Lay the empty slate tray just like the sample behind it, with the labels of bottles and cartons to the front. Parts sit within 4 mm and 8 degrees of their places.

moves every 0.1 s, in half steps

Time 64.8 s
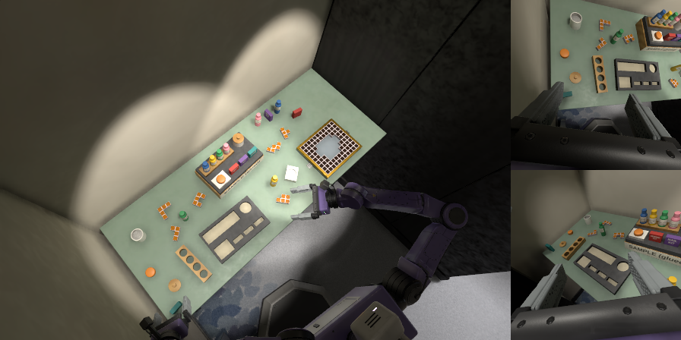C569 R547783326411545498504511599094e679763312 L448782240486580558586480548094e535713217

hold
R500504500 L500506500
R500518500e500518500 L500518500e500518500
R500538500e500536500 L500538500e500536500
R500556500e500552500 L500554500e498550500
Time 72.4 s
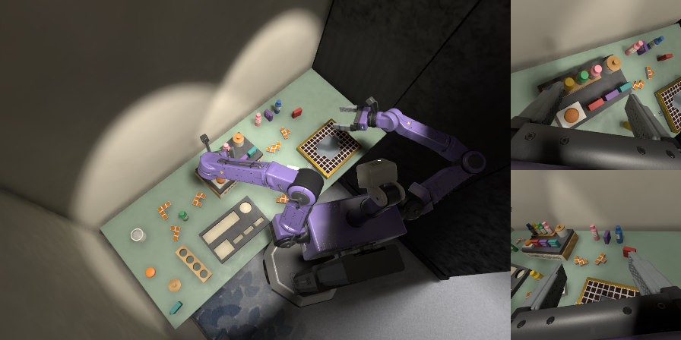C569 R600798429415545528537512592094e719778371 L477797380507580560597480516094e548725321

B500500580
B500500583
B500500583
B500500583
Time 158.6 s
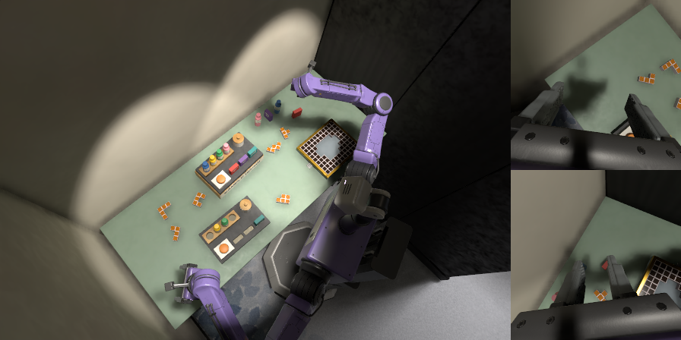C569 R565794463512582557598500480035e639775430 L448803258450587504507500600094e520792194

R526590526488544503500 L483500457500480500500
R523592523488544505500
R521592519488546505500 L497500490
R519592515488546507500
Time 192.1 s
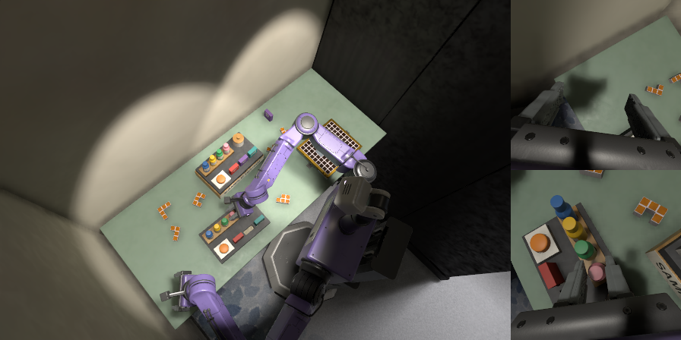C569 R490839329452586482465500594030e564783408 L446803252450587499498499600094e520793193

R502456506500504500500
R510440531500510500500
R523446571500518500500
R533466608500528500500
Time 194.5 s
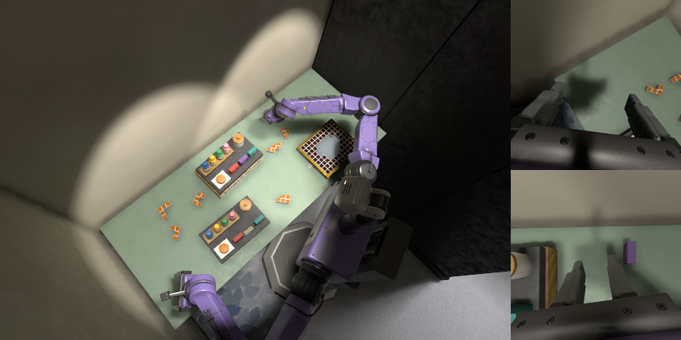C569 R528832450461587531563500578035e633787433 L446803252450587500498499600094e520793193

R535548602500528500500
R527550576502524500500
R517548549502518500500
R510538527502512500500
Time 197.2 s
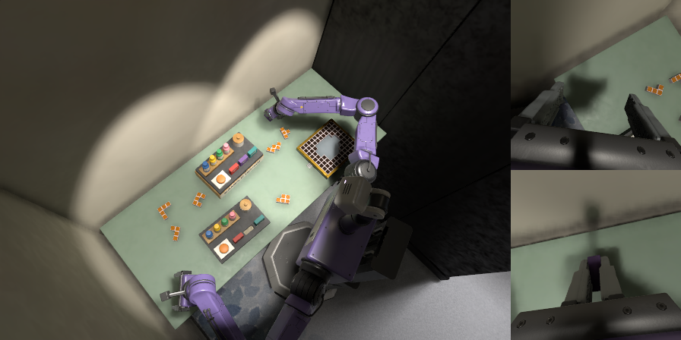C569 R533851466467587538576500565017e633791433 L446803252450587499498500600094e520793193

R497416480500482500500e518496497
R494394462498474500500
R488386441500468500500
R483390421500466500500
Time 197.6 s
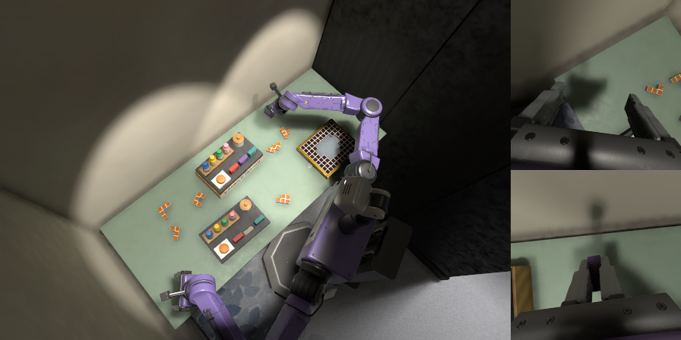C569 R532835460462586533566500575017e636790433 L446803252450587499498500600094e520793193

R482404403500464500500
R479418389500464500500
R478438375498464500500
R475454367498466500500
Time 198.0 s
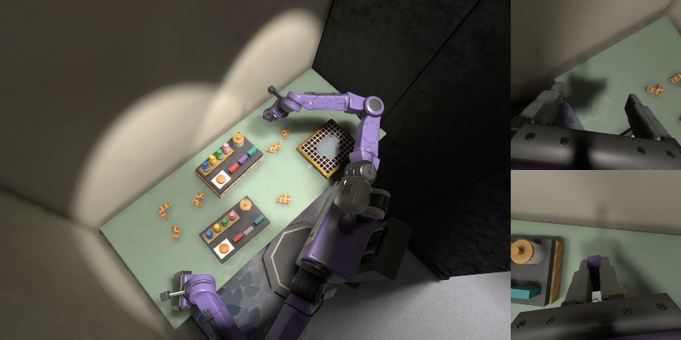C569 R529820443456586525549500587017e635786433 L446803252450587499498500600094e520793193

R475470363500466500500
R475484359500464500500
R477494357500464498500
R477498357498464498500
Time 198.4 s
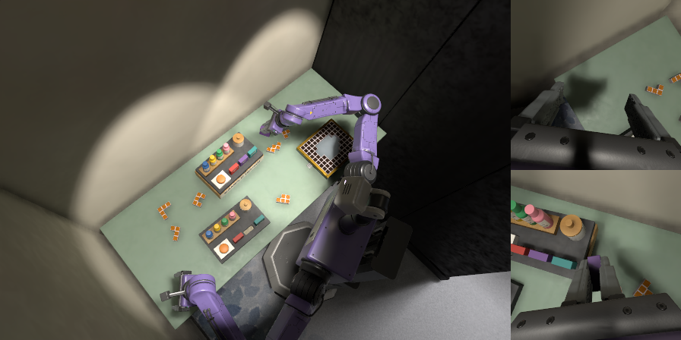C569 R524816419452586516530500595017e630783433 L446803252450587499498500600094e520793193

R477500357498464500500e444482502
R477500359498464500500e438482500
R477502357498464500500e430482499
R477500357498466500500
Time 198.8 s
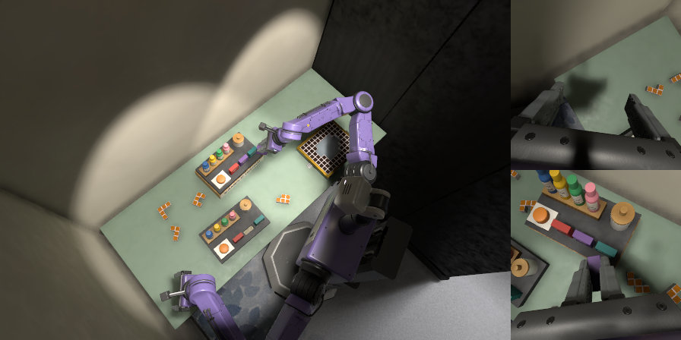C569 R520816395450587505510500599017e620779433 L446803252450587499498500600094e520793193

R477502357500464500500
R477500357500464500500
R477500357498464500500
R479500357498466500500
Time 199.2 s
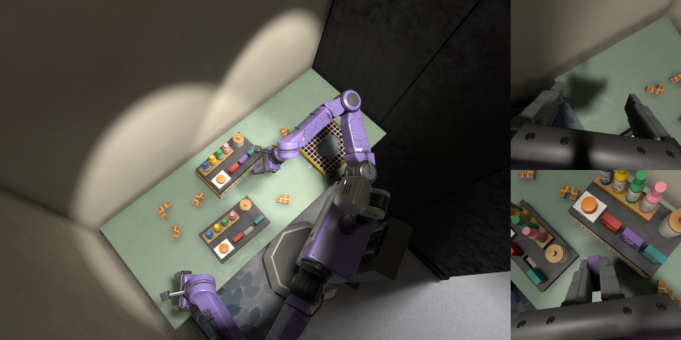C569 R516816370451587495489499599017e605774430 L446803252450587499498500600094e520793193

R479500357498466502500
R479504357498464502500
R477512359498464500500
R477524361498464500500
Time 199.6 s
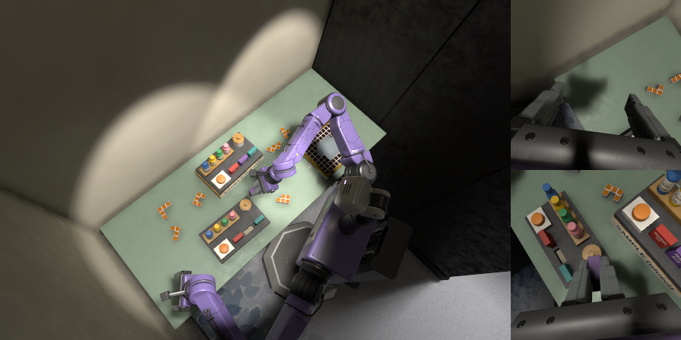C569 R513817346453587485469500595017e587770423 L446803252450587499498500600094e520793193

R479542367498464500500
R482560375498466500500
R485578393498466502500
R486592411498468502500
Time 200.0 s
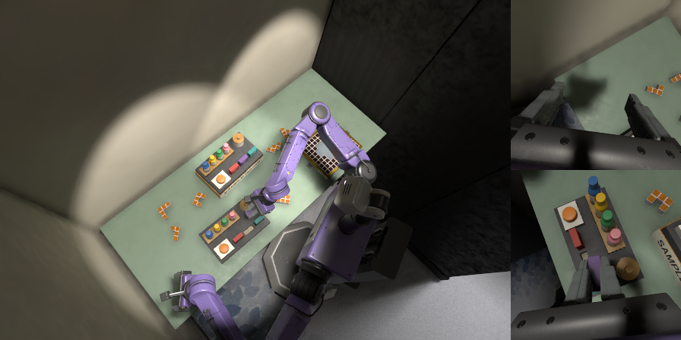C569 R510826325457587475450500587017e572773413 L446803252450587499498500600094e520793193

R492594436498470502500
R495588458498474500500e467556480
R497572478500482500500e479550491
R497554490500488500500e488538495
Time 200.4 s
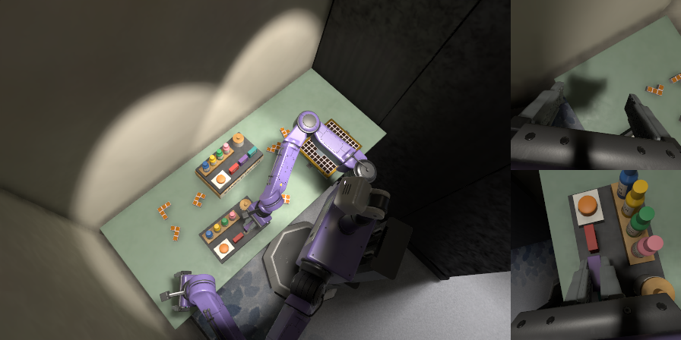C569 R508841316462587469437500578017e565782408 L446803252450587499498499600094e520793193

R500532498e496520500
hold
R500504500
hold
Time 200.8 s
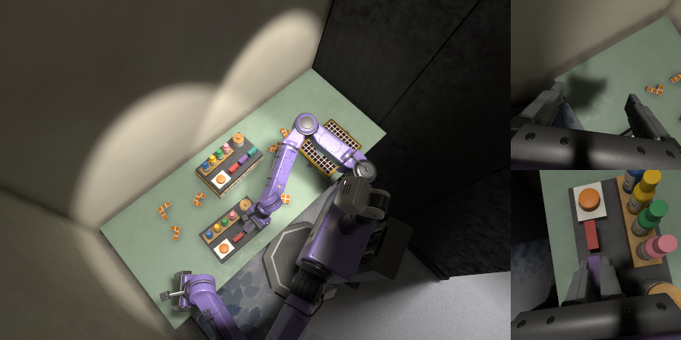C569 R508845315462587468435500576017e564784408 L446803252450587500498499600094e520793193

hold
R500504500
R500508500
R500512500
R500514500
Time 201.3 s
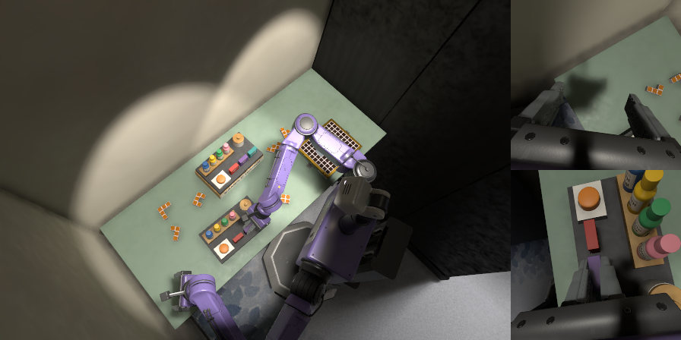C569 R508846315462587468435500576017e564785408 L446803252450587499498499600094e520793193

R500518500
R500522500
R500518500
R500512500
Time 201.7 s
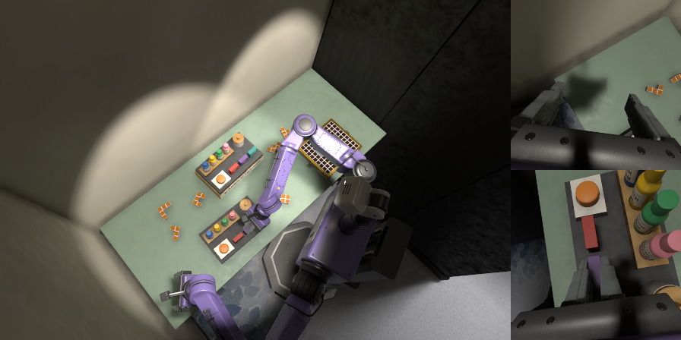C569 R508849315462587468435500576017e564786408 L446803252450587499498499600094e520793193

hold
hold
hold
R500500500500498500510
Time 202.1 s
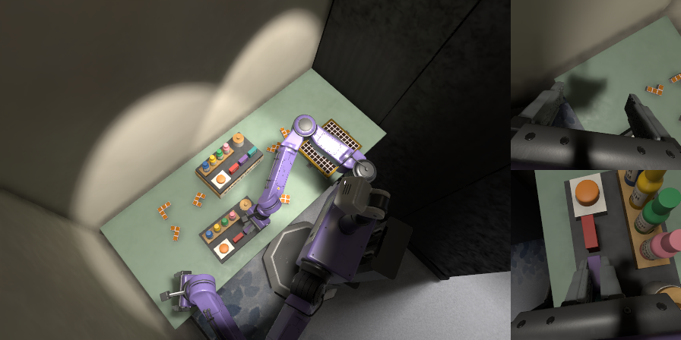C569 R508850315462587468435500576018e563787408 L446803252450587499498499600094e520793193

hold
hold
hold
R500496500
R500472500
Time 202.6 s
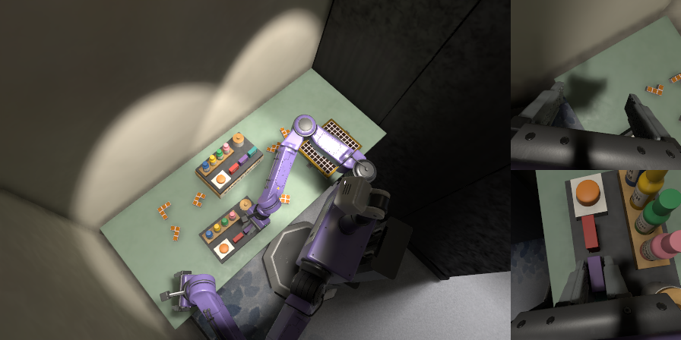C569 R508849315463587467435500576027e563787408 L446803252450587499498499600094e520793193

R502442502500502500500
R504408504500510500500
R510388507500518500500
R523378511500524500500
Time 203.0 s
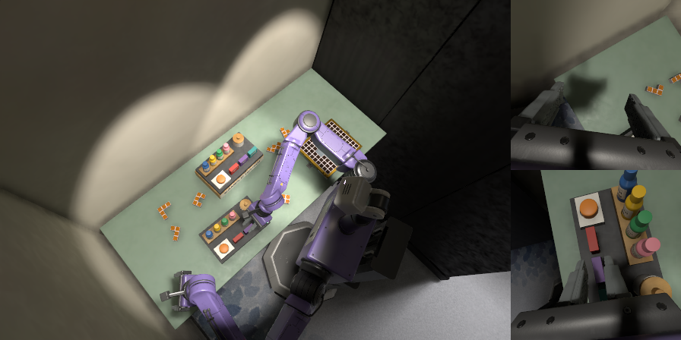C569 R509834316460587470440500580027e565780409 L446803252450587499498499600094e520793193

R535378516500526500500
R552386523500526500500
R564398530500524500540
R574418533500524500540
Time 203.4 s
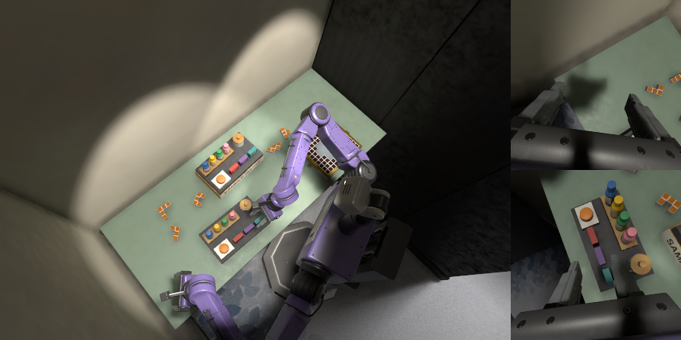C569 R518815320456586476452500588060e572769411 L446803252450587500498499600094e520793193

R574440535500522500540
R568464532500518500527
R556482526502512498500
R535494516502508498500
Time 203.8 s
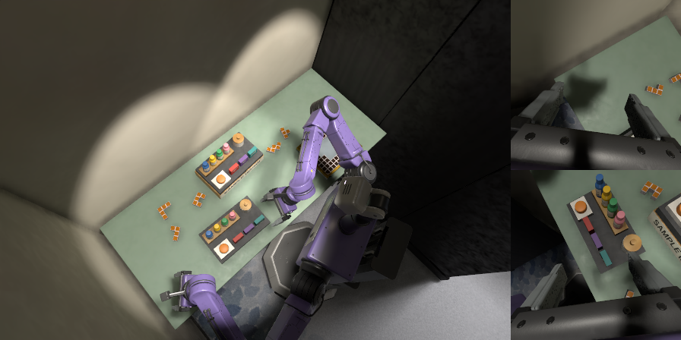C569 R529808325454586480461500592094e580764415 L446803252450587500498499600094e520793193

R517498509
hold
R502500500500500500500
hold
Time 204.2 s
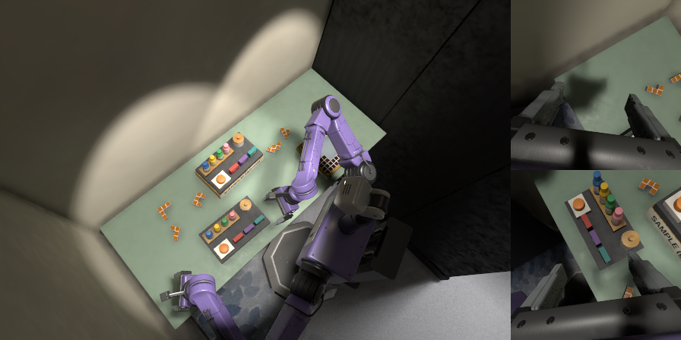C569 R530808326454587481462500593094e581763416 L446803252450587500498499600094e520793193

R500500500
hold
hold
hold
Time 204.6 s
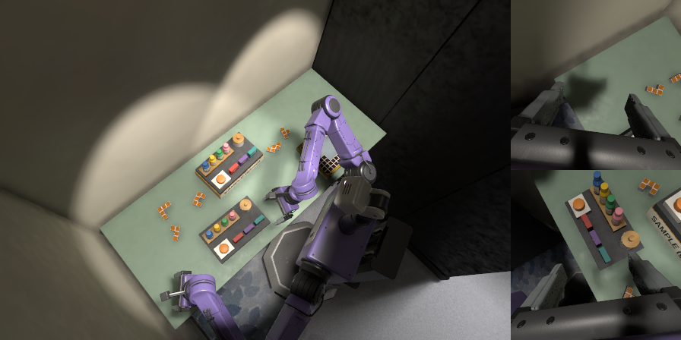C569 R530808326454587481462500593094e581763416 L446803252450587499498499600094e520793193

hold
hold
hold
hold
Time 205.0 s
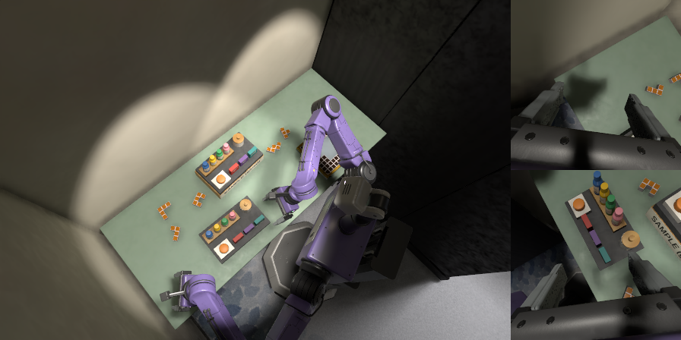C569 R530808326454587481462500593094e581763416 L446803252450587499498499600094e520793193

done
